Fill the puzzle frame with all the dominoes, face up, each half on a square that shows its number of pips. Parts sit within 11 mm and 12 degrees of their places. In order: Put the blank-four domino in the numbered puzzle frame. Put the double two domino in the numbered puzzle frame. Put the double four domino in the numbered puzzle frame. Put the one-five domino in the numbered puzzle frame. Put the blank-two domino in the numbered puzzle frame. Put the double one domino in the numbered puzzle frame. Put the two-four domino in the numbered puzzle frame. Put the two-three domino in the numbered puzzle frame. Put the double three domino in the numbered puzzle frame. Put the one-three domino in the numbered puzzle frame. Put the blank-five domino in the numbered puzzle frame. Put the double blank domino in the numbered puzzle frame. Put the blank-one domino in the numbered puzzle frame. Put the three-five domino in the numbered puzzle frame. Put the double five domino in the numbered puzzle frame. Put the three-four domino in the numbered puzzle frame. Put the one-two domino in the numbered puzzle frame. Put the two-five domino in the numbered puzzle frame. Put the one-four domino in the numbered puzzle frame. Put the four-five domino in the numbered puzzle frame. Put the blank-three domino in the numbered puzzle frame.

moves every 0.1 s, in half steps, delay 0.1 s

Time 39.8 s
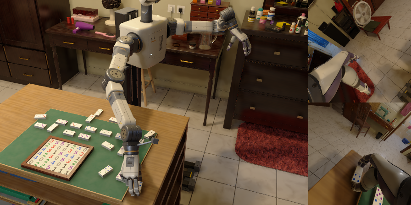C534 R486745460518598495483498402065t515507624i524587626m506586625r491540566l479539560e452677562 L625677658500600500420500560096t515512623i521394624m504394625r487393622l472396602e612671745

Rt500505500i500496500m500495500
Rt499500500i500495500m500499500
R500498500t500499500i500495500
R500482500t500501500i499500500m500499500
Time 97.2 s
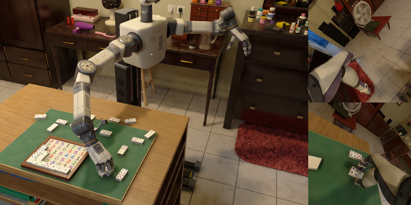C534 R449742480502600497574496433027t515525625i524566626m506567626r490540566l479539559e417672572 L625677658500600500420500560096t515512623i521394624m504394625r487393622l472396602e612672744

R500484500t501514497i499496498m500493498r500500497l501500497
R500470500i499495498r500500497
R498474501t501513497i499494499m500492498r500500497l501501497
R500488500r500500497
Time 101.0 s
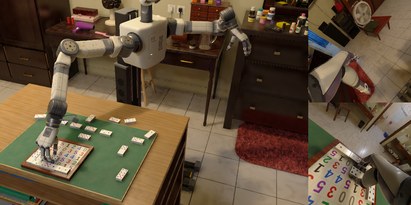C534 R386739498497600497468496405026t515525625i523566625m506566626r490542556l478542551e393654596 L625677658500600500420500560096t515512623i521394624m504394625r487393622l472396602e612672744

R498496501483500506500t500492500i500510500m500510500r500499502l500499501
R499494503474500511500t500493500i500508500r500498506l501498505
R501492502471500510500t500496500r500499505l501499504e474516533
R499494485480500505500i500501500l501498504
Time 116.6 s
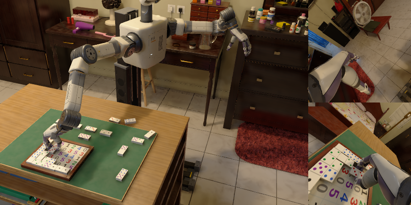C534 R384740512496600502406496534025t515526624i524565625m506566625r490543556l478542551e418650574 L625677658500600500420500560096t515512623i521394624m504394625r487393622l472396602e612672744

R500502500
hold
hold
Rt500506499i500497499m500497499
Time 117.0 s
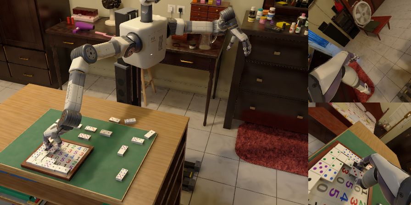C534 R384740512496600501406496534025t515526624i524565625m506566625r490543556l478542551e418650574 L625677658500600500420500560096t515512623i521394624m504394625r487393622l472396602e612672744

Rt499500500i500499500m500499500
R500500500501500502500t500498500i500502500m500502500
R500498500504500507500t500496500i500504500m500504500
R502494499509500522500t500493500i500510500m500509500r500499502l500499501
R501490497512500534500t501494500r500497503l501497503
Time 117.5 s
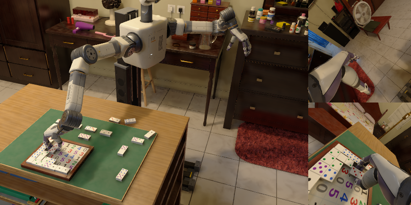C534 R384739513492600503406492534031t514522624i524568625m506569625r490543556l478542551e418650574 L625677658500600500420500560096t515512623i521394624m504394625r487393622l472396602e612672744

R487494504509500527500t501497500i500505500r500498506l500499503
R470498511504500512500r500499504l500498505
R468500511l500499504
R475496508r500500502l501499504
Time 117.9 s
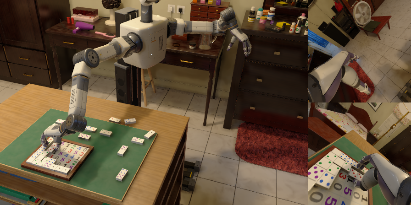C534 R380738514477597508409476533043t515518624i524575625m506575625r490540562l478539556e420654572 L626678658500600500420500561096t515512623i521394624m504394625r487393622l472396602e612672744

R488486504r500500502
R503476501r500500502
R516470510499500498500r500500502l500500501
R529468523498500496500r500500502
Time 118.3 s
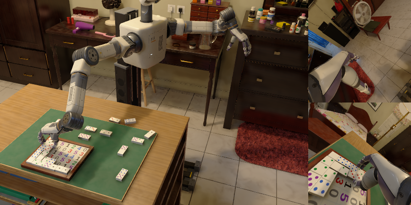C534 R379735515477597508409476533043t515518624i524575625m506575625r490540564l479539559e420651573 L625677658500600500420500560096t515512623i521394624m504394625r487393622l472396602e612672744

R553474549496502491500
R578484573496502487500
R592490586497504486500
R593492588497504486500
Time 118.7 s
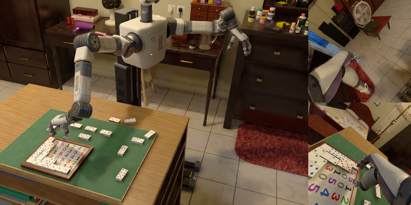C534 R391731526484599505408483535043t515518624i524575625m506575625r490540566l479539560e423636576 L625677658500600500420500560096t515512623i521394624m504394625r487393622l472396602e612672744

R594494587496504488500
R593496585496504488500
R595500585499504489500
R598500586499504489500e519462520
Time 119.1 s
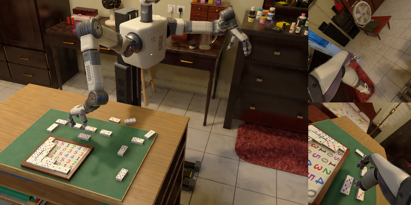C534 R410730544492600502408492538043t515518624i524575625m506575625r490540566l479539560e425622583 L625677658500600500420500560096t515512623i521394624m504394625r487393622l472396602e612672744

R599502587498504492500e523468515
R598504586499504494500e521476510
R598506586500502496500e519486502
R594512583500502496500e522498491
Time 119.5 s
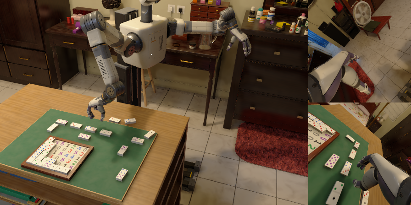C534 R431730562497600501409497540043t515518624i524575625m506575625r490540566l479539560e430615587 L625678658500600500420500560096t515512623i521394624m504394625r487393622l472396602e612672744

R581540569e524526468
R566566557503502496500e524552448
R545558536
R526534521501502497500
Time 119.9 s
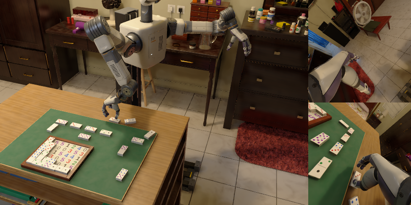C534 R446739576498600501409498541043t515518624i524575625m506575625r490540566l479539560e435619581 L626677658500600500420500560096t515512623i521394624m504394625r487393622l472396602e612672744

R512512510
hold
hold
hold
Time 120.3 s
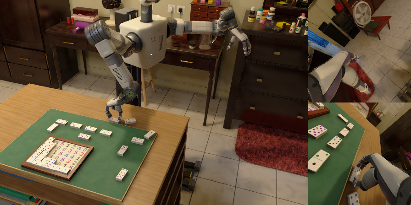C534 R448741578499600501409499542043t515518624i524575625m506575625r490540566l479539560e436623578 L625677658500600500420500560096t515512623i521394624m504394625r487393622l472396602e612672744

hold
hold
R499500498t500488500i500512500m500512500
Rt500485500i500516500m500516500
